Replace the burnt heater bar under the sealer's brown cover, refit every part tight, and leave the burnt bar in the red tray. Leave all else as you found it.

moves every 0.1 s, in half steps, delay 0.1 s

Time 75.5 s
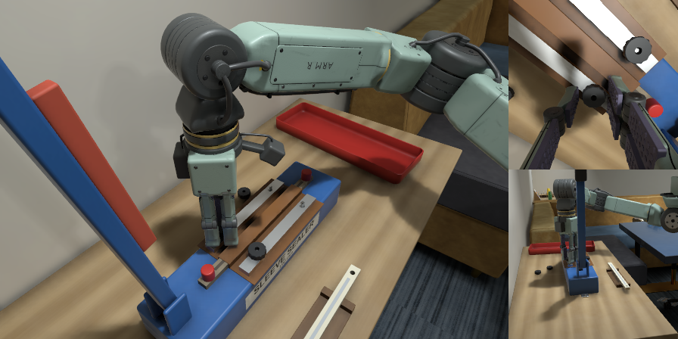C539 R487592333500600500495500400033e568551369

R500498500500612500500
R502500501498612499500
R500500500497612501500
R500500500500614500500e510468493
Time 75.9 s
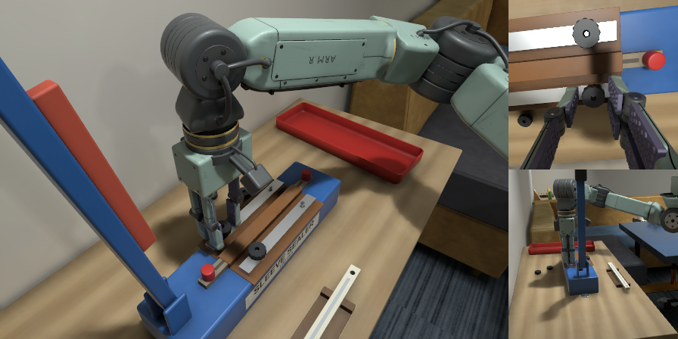C539 R487592333500600500424500435033e569547368

R500500500500614500500
R500498500500614500500
R500500500500612500500
R500500500500612500500e503490497
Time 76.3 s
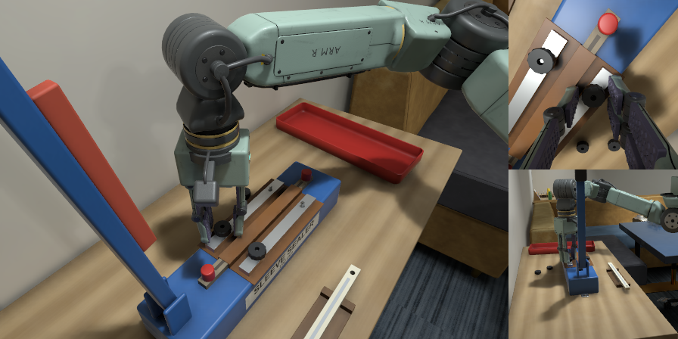C539 R487592333500600500401500513033e571540367

R500500500500612500500e502500501
R500500500498614499500e499506502
R500498500500614500500e499504502
R500500500500612500500
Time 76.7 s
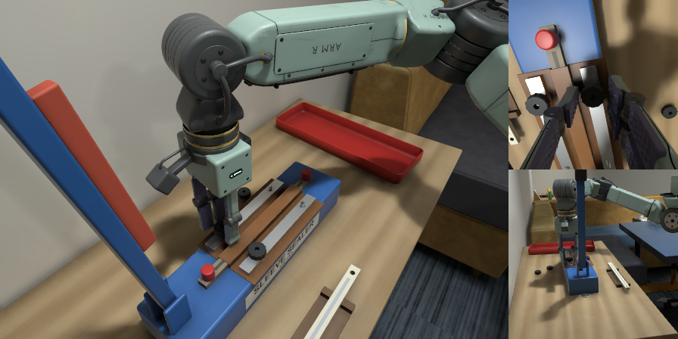C539 R487592333500600500443500582033e571539366

R500500500500612500500e502502501
R500500500500612500500e502504501
R500500500500614500500e501496498
R500500500500612500500e500500500
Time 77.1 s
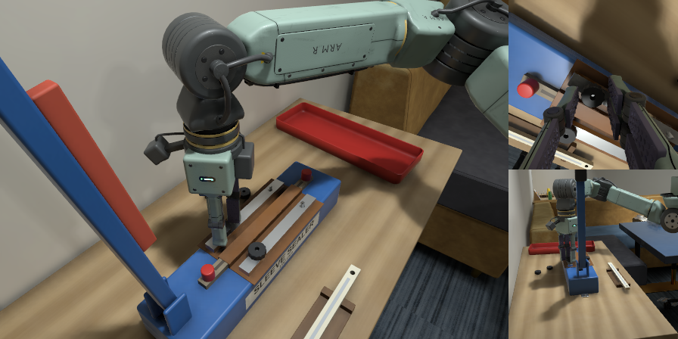C539 R487592333500600500522500598033e571539366

R501500498500612500500
R500502500500610500500e498508504
R500498500500614500500
R500502500498614499500e500498500
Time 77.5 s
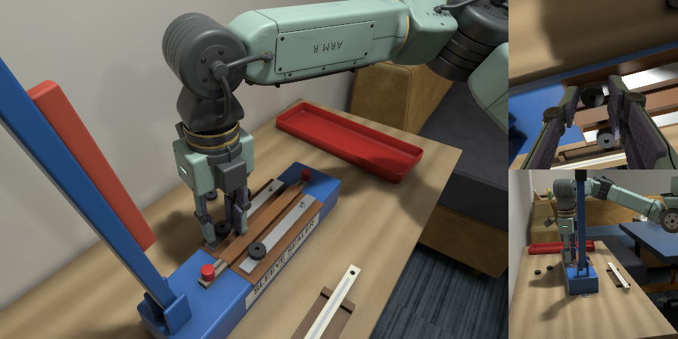C539 R487592333500600500586500550033e571538366

R500500500500612500500e499506502
R500500500500612500500
R500500500500614500500
R500498500500608500483
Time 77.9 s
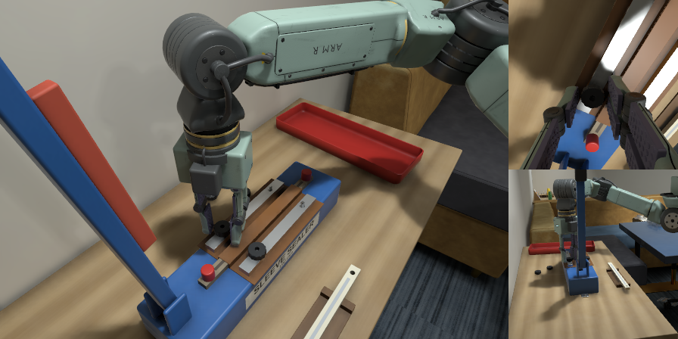C539 R487592333500600500596500471033e571538366

R500500500500568500500e503486495
R500500500500530500500
R500500500500508500500
hold
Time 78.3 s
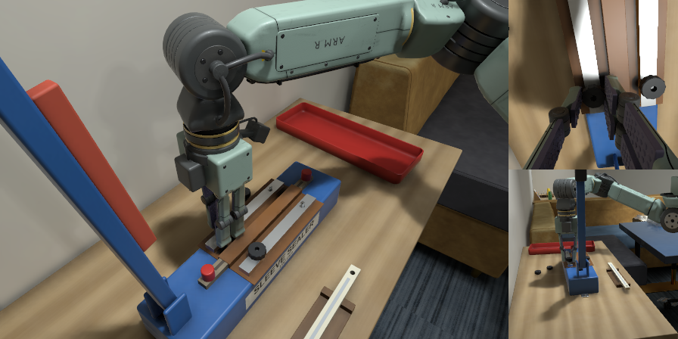C539 R487592333500600500567500426025e572534365

hold
hold
hold
R500500500500454500500
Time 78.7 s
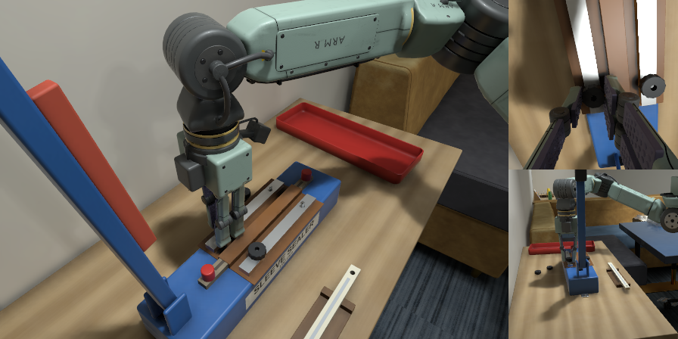C539 R487592333500600500567500425024e572534365

R500500500500408500500
R500500500500390500500
R500500500500390500500
R502500501500388500500
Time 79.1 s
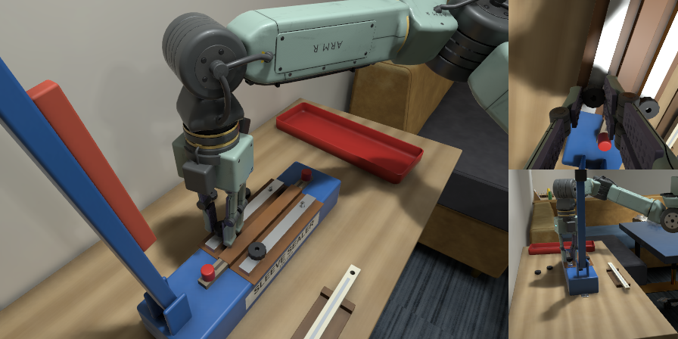C539 R487592333500600500595500470024e571538366

R502500501500388500500
R502500501500386500500e492532507
R502500501500388500500
R502500501500388500500
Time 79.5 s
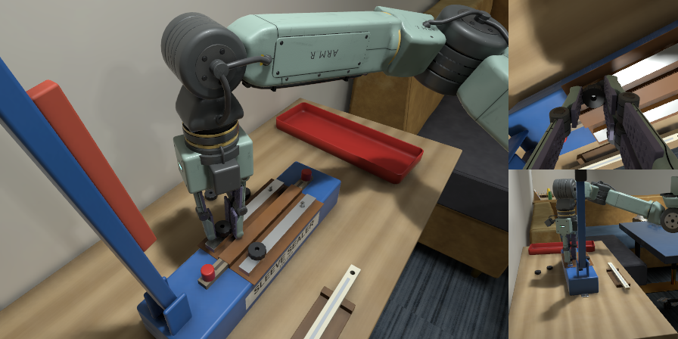C539 R487592333500600500586500550024e569544368

R502500501500390500500
R502500501500388500500e499508502
R502500501502388501500e500498500
R502500501500388500500
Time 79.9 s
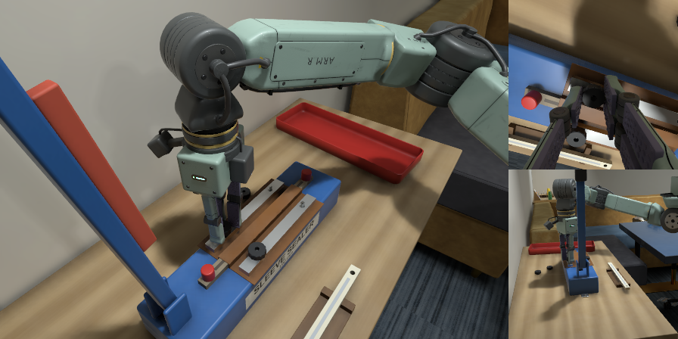C539 R487592332500600500521500598024e568548368

R501500503500388500500e501508503
R501500503500388500500e507488499
R501500503500388500500
R501500503500388500500
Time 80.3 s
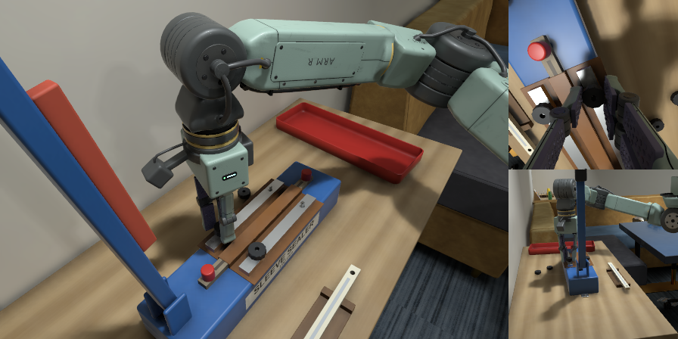C539 R487592332500600500442500582024e568548368

R499500502500388500500e500498500
R499500502499386502500e504490500
R499500502499388502500
R499500502500386500500e502500501
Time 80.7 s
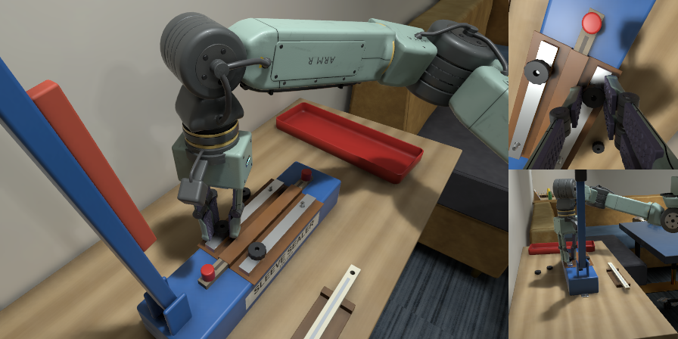C539 R487592332500600500401500513024e568548368

R499500502502386501500e503492499
R500500500501386503500
R500500500499388502500e499508502
R500500500500388500500e501492498
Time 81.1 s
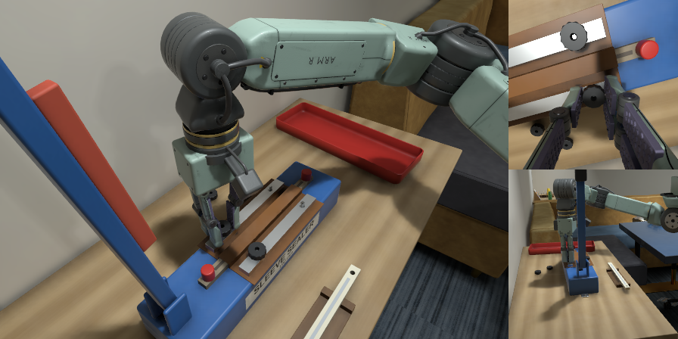C539 R487592333500600500425500434024e568549368

R500500500500388500500
R500500500500388500500
R500498500500396500500
R500494500500434500500
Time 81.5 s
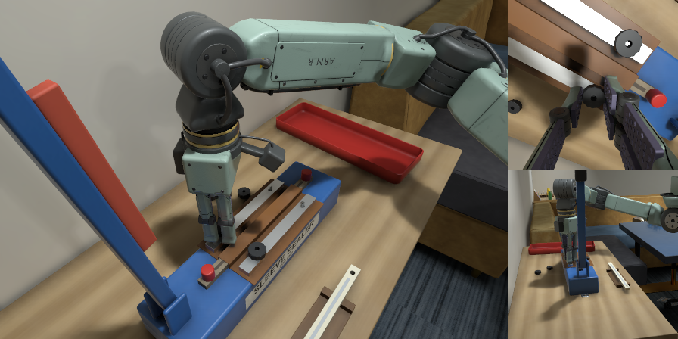C539 R487592333500600500497500400024e568550369

R500490500500474500500
R500492500
hold
hold
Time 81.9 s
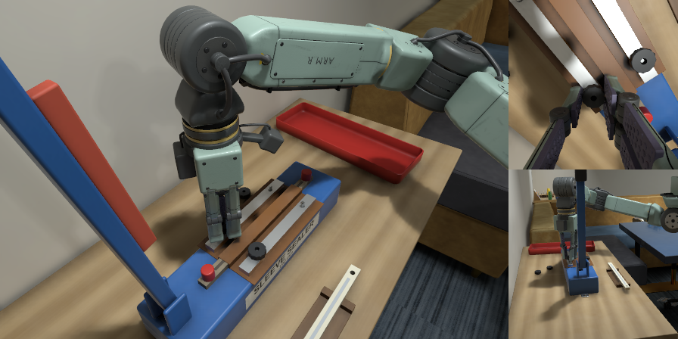C539 R487590333500600500527500404024e567551369

hold
R499484502500514500500
R495470506500530500500
R480470524500536500500
R463480547500536500500
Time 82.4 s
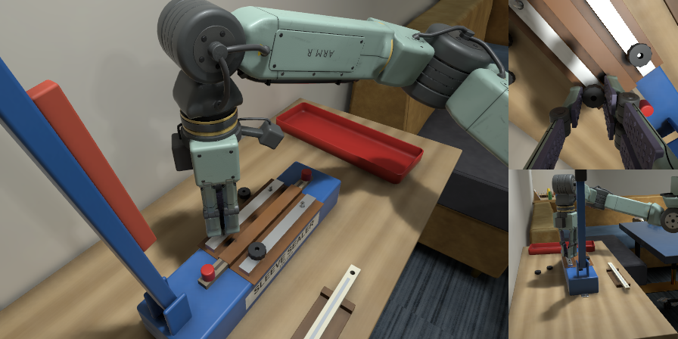C539 R487587333500600500516500401024e567549368

R447490568500538500500
R439500575500536500500
R435514578502536501500
R442534573502536501500
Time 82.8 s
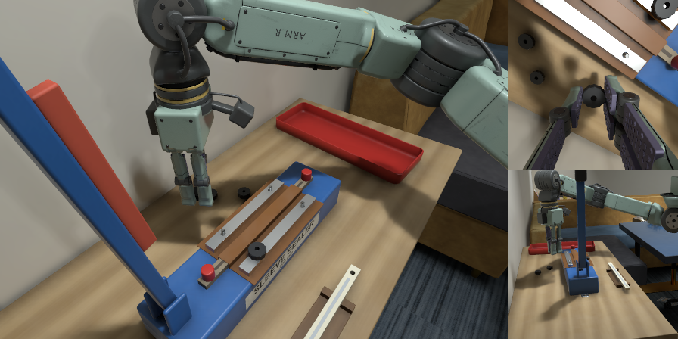C539 R477584346501600499489499401024e561547364

R461564550501536503500
R479588526501536503500
R491592509502536501500
R497584503502536501500
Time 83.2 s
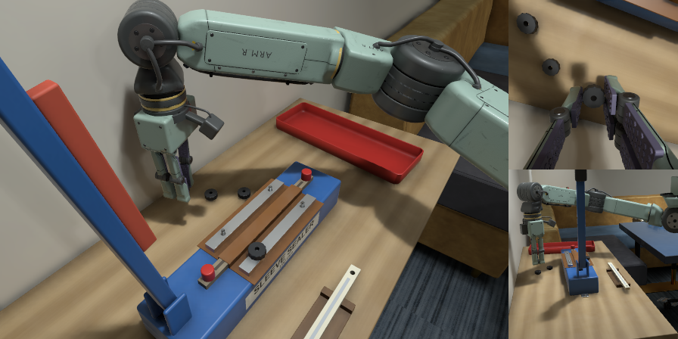C539 R468596357500600499463499407024e556552362

R499560502502538501500
R502536501500534500500
R500514500500520500500
hold
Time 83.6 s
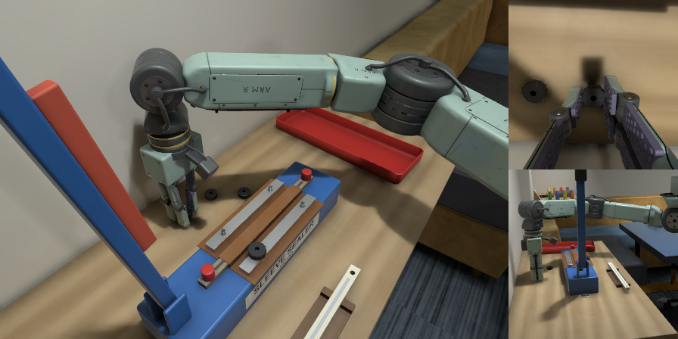C539 R467610357500600500440500420024e557558364

hold
hold
R501502498500500500513
hold
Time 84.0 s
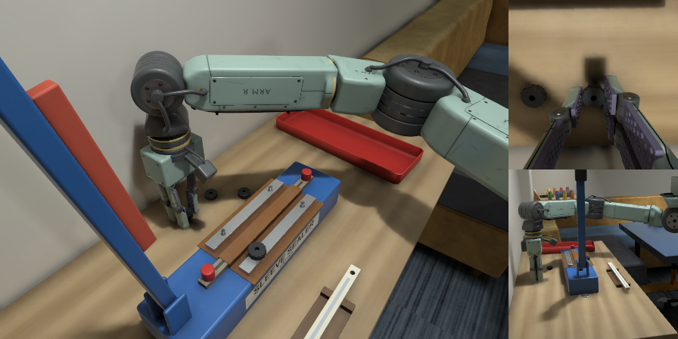C539 R467610357500600500437500422024e557558364

hold
hold
hold
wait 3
R499482502500516500500
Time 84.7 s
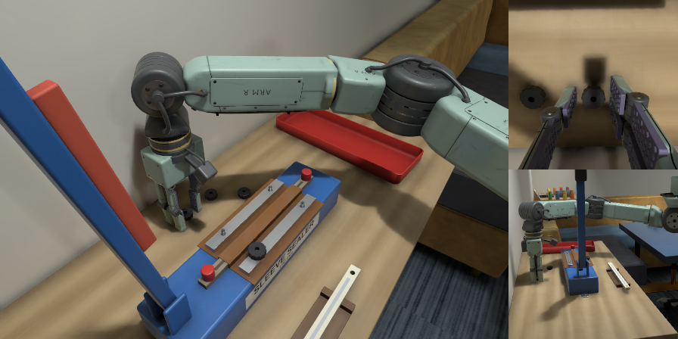C539 R467610357500600500437500422037e557558364

R500460500500532500500
R503428497500540500500
R509408491500540500500
R525402474500540500500
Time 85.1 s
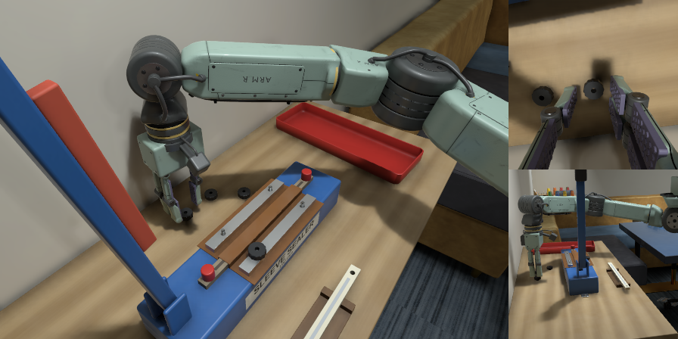C539 R467603357500600500424500435037e557554363

R543416454498540499497
R560446437498540499497
R570476424500538500500
R577494419500538500500
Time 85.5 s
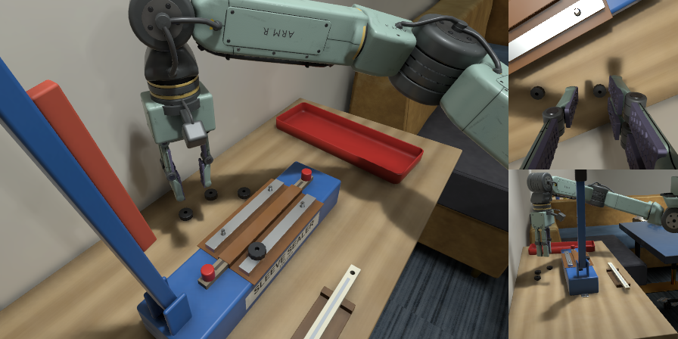C539 R476585348500600500408500461034e563544364

R579498415498540499500
R577500419496540498500e544474509
R569504426496538498500
R551518446499538497500
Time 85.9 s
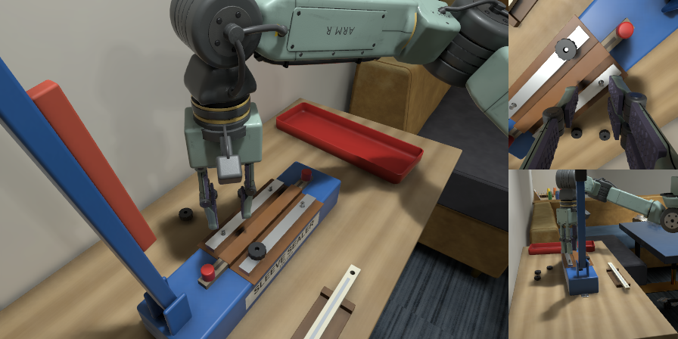C539 R492584331499600501401499489034e574539368

R530532468499540497500
R513538486496540498500
R504534495498536499481
R501522498498522499500
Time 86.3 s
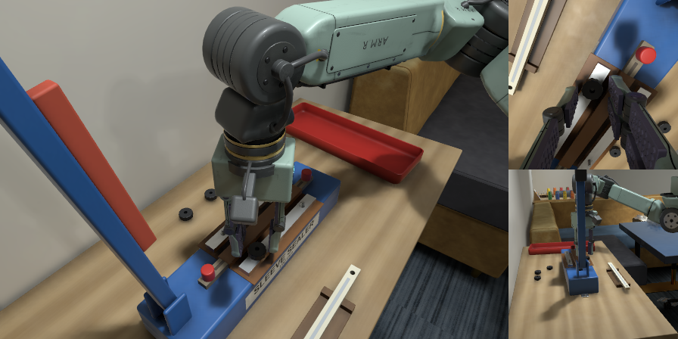C539 R500589323500600500402500518034e578537368

R500510500
hold
R499502502500500500500
hold
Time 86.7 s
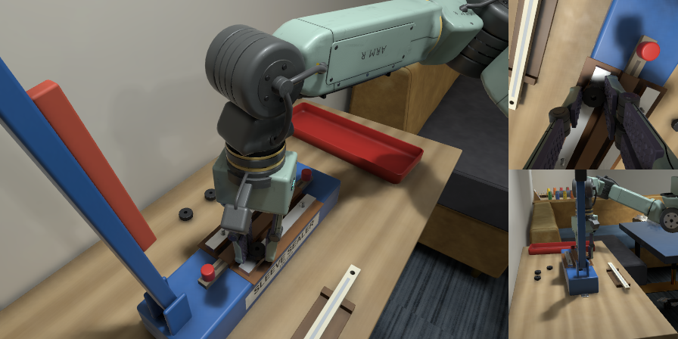C539 R500592323500600500404500527025e578537368

hold
R499502502500460500500
R499502502502418501500
R499502502502400501500
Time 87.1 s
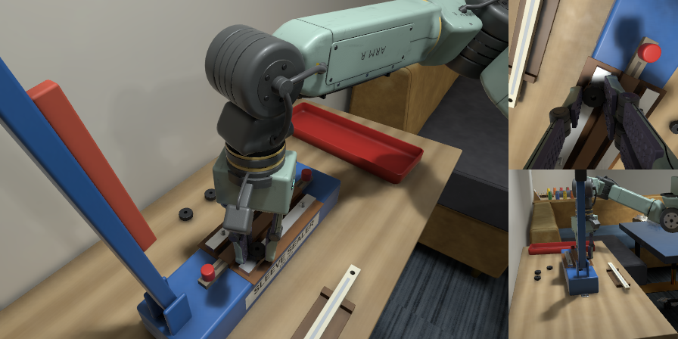C539 R500592323500600500401500517024e577538369

R499502502499396502500
R499502502499396502500
R499502502499396502500
R500502500501398503500
